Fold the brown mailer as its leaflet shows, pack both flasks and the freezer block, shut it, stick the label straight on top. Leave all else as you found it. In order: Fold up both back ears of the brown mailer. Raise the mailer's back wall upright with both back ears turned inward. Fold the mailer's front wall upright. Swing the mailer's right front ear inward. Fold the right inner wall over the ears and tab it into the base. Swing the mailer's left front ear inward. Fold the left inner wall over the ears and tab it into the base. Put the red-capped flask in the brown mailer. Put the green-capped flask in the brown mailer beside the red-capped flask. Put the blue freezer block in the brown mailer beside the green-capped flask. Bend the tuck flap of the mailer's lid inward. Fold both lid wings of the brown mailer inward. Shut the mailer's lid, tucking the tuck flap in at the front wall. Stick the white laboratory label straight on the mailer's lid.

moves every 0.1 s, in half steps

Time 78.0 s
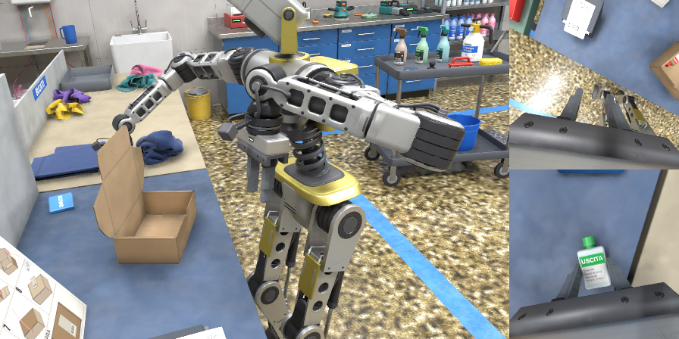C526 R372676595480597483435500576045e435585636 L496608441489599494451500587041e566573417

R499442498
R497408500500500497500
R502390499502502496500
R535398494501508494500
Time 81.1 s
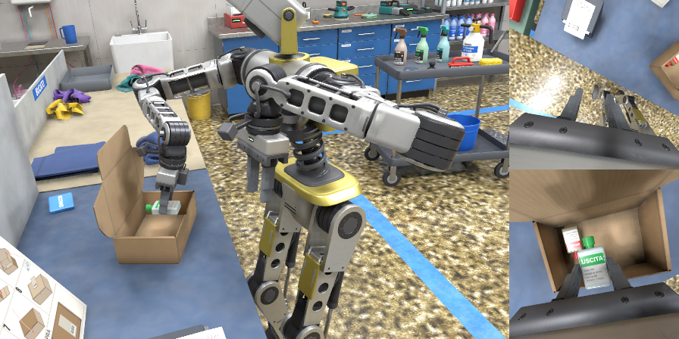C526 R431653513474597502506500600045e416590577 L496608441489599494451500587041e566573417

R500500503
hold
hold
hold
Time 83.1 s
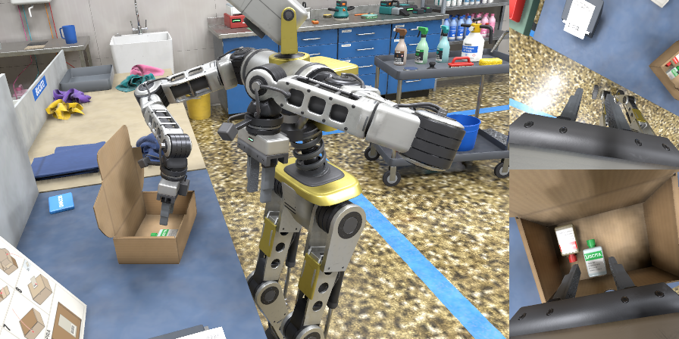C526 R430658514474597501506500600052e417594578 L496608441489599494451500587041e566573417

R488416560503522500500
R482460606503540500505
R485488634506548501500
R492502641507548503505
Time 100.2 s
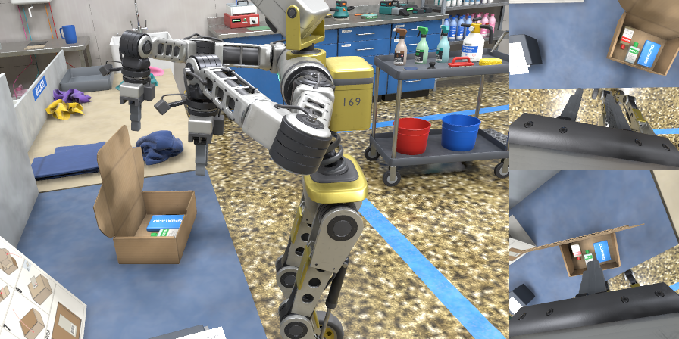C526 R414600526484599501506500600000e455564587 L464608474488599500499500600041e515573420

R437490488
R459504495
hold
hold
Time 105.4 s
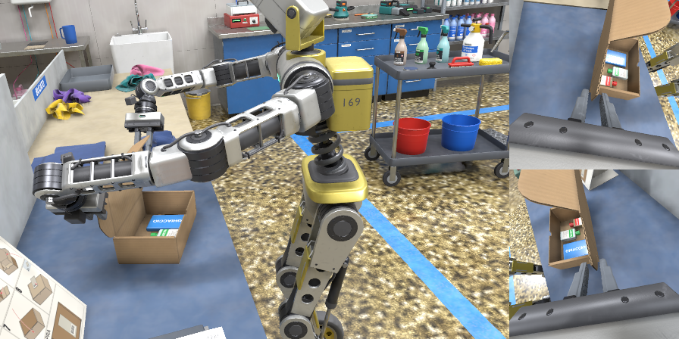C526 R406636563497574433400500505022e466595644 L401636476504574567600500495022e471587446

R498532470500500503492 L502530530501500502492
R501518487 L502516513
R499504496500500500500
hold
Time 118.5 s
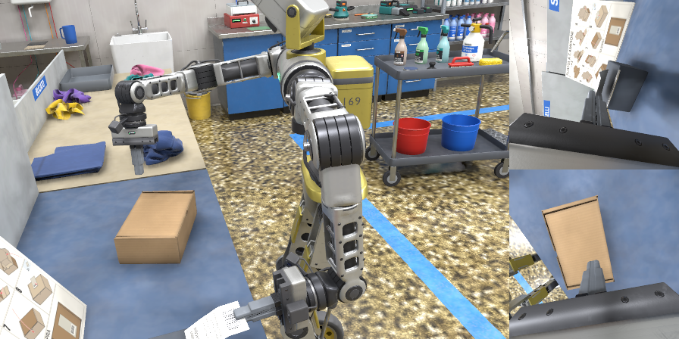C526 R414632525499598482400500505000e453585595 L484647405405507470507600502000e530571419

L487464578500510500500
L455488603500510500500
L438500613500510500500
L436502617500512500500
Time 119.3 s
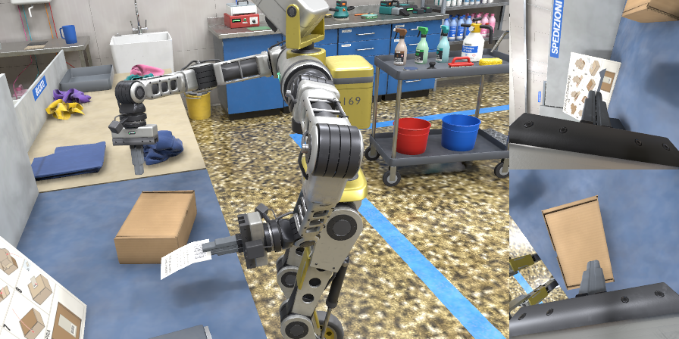C526 R414632525499598482400500505000e453585595 L463642450402509485508600501000e528578419

L439500615500510500500
L439502615500510500500
L440500616499512498500
L439500615499512498500e447586533
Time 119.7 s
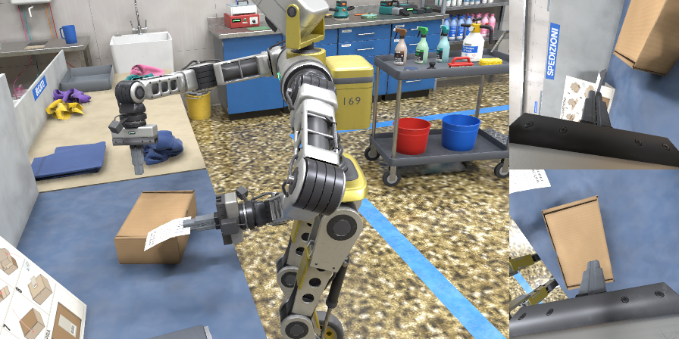C526 R414632525499598482400500505000e453585595 L449642475401509492509600500000e521596422

L440500616500510497500e439586541
L443502617502510499500e437584552
L454508618500512500500e440582565
L470512620499512498500e445578571
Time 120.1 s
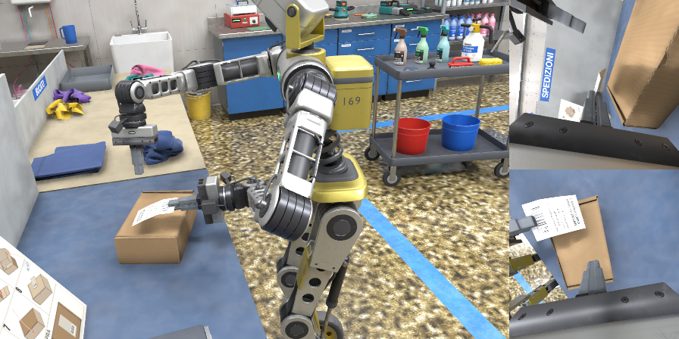C526 R414632525499598482400500505000e453585595 L437643500400510500510600500000e507615433

L484514605499508498500e457564567
R500500500 L492512579500506500500
L499508543
L502504513502502499500
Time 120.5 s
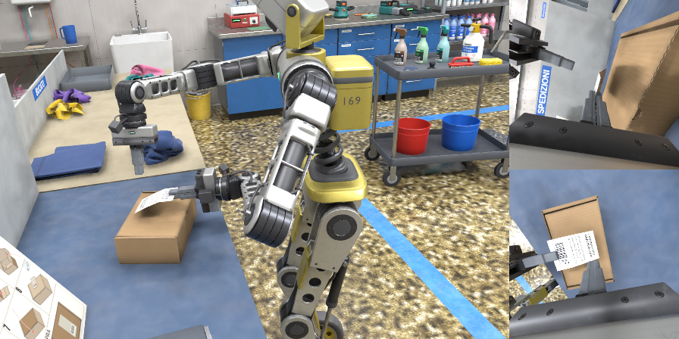C526 R414632525499598482400500505000e453585595 L434645518401510504510600499000e500625445

hold
hold
hold
hold
R501524487 L499524498498502494500
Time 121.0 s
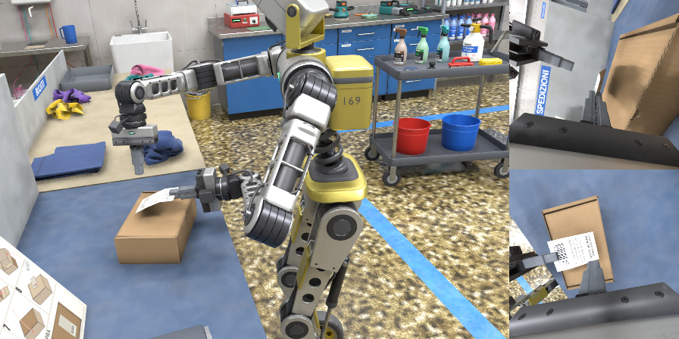C526 R414632525499598482400500505000e453585595 L435645518401510505510599500000e500625445

R501548477 L499548498499504488500
R502570469 L499550498499504488500
R501576467 L500536500499502491500
R503574476 L501522502500500493500
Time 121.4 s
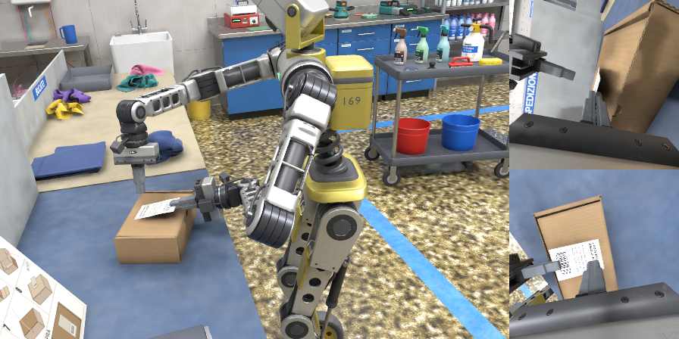C526 R414646519500598482400500505000e455591588 L434654518402518507518598498000e501626445

R502562489 L500514500500500493500
R500548497
R499534498
R500524500
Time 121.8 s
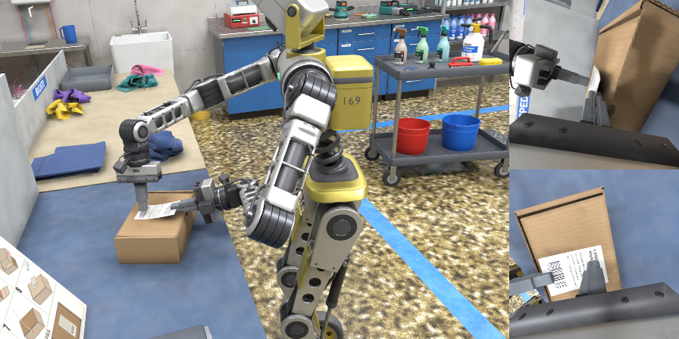C526 R414657518499598482400500505000e458597585 L434656518402521507521598498000e501626445

R500518500 L500500500500500500514
hold
R498508501
hold
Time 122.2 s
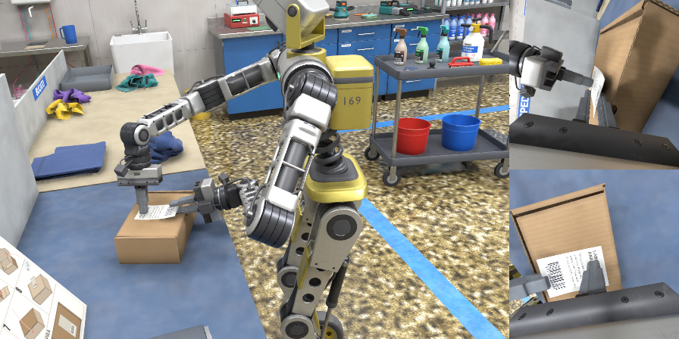C526 R414658517499598482400500505000e458597584 L434656518402521507520598498014e501626445

L503502500
L507500500
L514496500
L530494498
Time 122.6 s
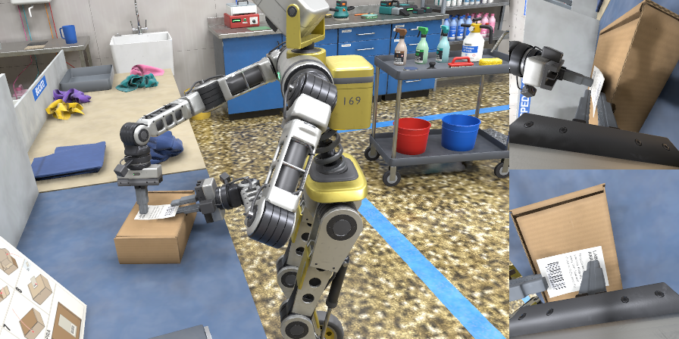C526 R414658517499598482400500505000e458597584 L436655518402521507521598498014e502626445

R500504500 L540490491500500500506e514496488
R507492500 L540484467503498500500e520480469
R517480500e491488519 L529476440507498503511e528458450
R535480497 L506476412511498502500e534430434
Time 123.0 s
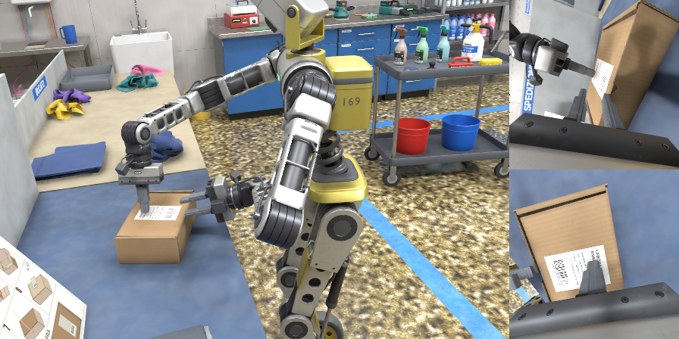C526 R416657517499598482400500505000e457597587 L444652511402520507520598501029e506621438

R548494498 L485478393511496502509e535410428
R538516498 L471482383511496502500
R519528499 L467484384511496502508
R507522500 L466484389511496502500
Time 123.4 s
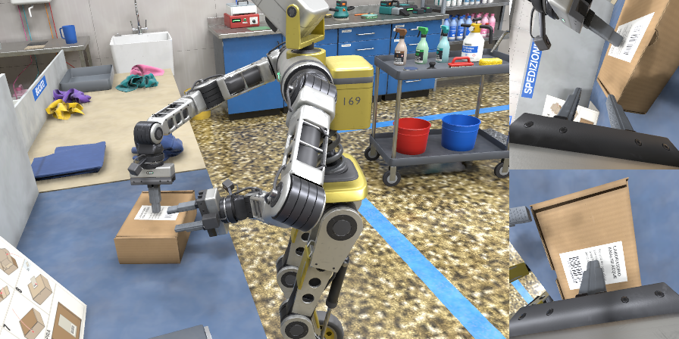C526 R424659517499598482400500505000e457599591 L439648486402518506519598510046e515601425

R503506500 L470486399510498500504
R508492501502500499500 L478490420507498500500
R519478499 L483492446506498501500
R535478497 L492496471
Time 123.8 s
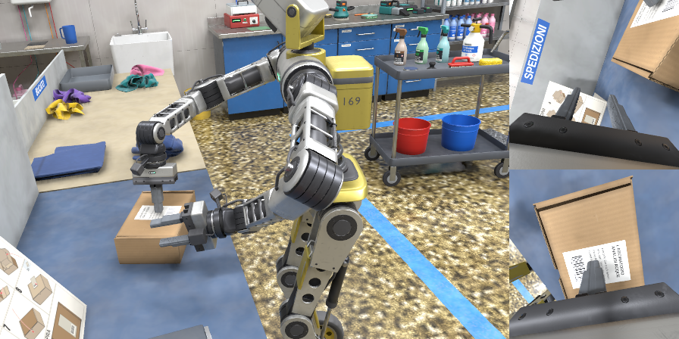C526 R426657517499599483400500505000e456598592 L434645469402518506518597516050e520589421

R548494498
R538518498
R519530499
R506522498
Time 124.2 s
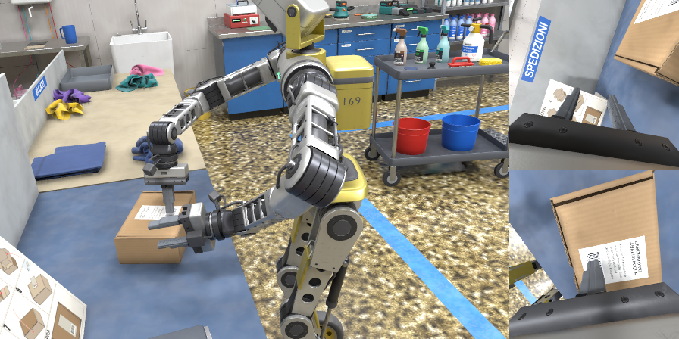C526 R433659517499599483400500505000e457601594 L434645468402517505518597516050e520589420

R501502502
R501470504
R500432514502502499522
R500412549507508503500
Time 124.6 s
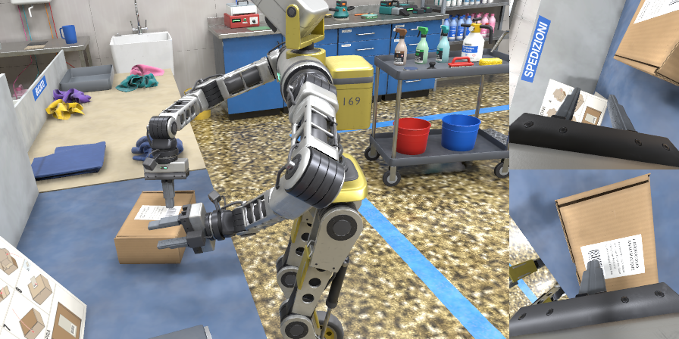C526 R433652518499599483400500505003e456598596 L434645468402517505518597516050e520589420

R498414587515516507539e482446564
R497418603519520506500
R497426600519518506509
R501442580515514504500
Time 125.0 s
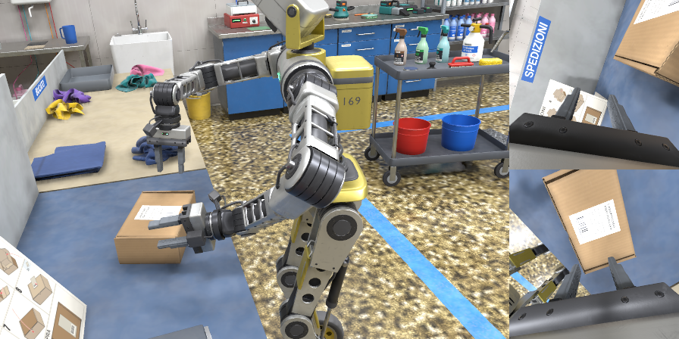C526 R433634538493600495402493518051e453587610 L434645468402517505518597516050e520589420

R499460557511510502500
R499480530506506501500
hold
hold
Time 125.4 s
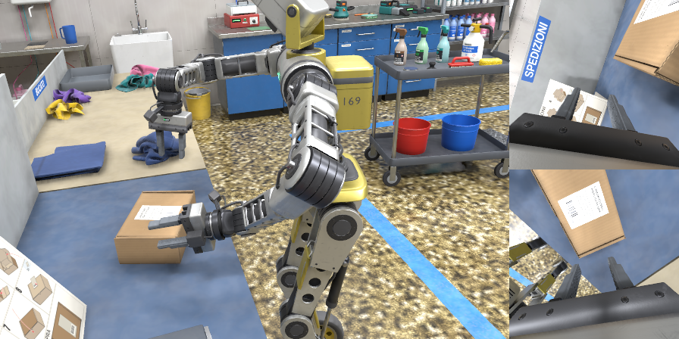C526 R433629545491600500403491522051e453584615 L434645468402517505518597516050e520589420

R500500500
hold
hold
hold
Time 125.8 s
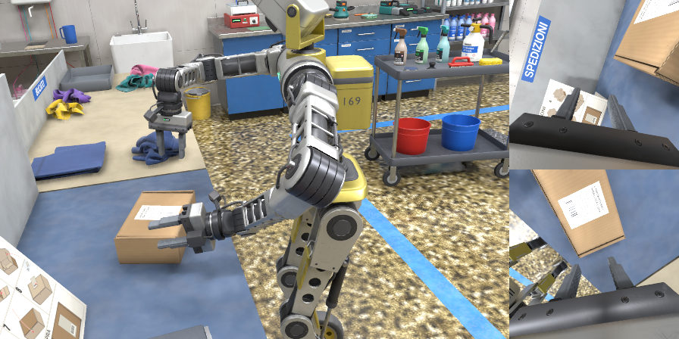C526 R433629545491600500403491522051e453584615 L434645468402517505518597516050e520589420

hold
hold
hold
hold
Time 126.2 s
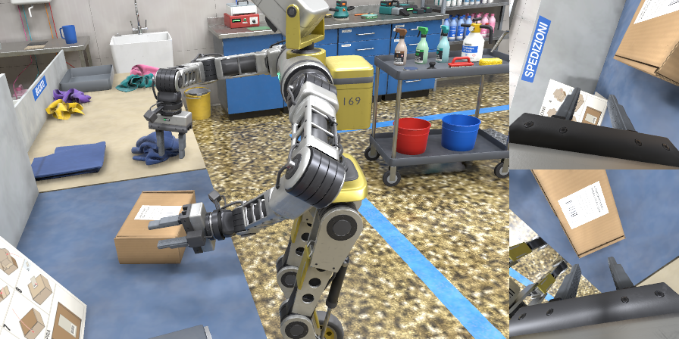C526 R433629545491600500403491522051e453584615 L434645468402517505518597516050e520589420

done
